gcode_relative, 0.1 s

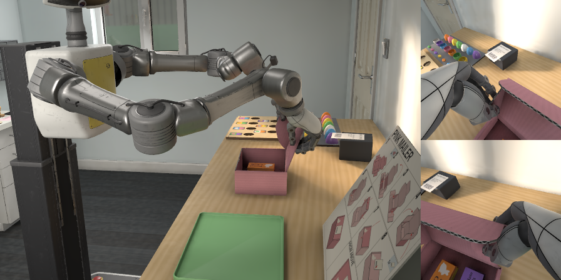R 761 -89 990, -31 50 -81, 95 9 -30, 1, tips 17 39 132, 24 56 133, 7 55 136, -11 55 131. L 717 89 1028, 27 -31 -91, -47 -87 16, 8, tips 17 -38 134, 26 -65 136, 6 -59 135, -12 -58 131. Base. Camera 755 -1296 1347, -20 94 -28, 98 20 -3

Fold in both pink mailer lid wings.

T1 G91 G1 X0.0 Y0.0 Z0.0 A0.0 B0.0 C0.0 S0.0
T1 M100 (index) -0.6 -0.7 -1.0
T2 G91 G1 X-2.0 Y-6.0 Z0.3 A-0.5 B0.1 C-1.0 S26.4
T2 M100 (thumb) -0.8 3.8 0.0
T2 M100 (index) -0.2 -5.1 -0.4
T2 M100 (middle) 0.0 -4.2 0.0
T2 M100 (ring) 0.0 -4.0 0.0
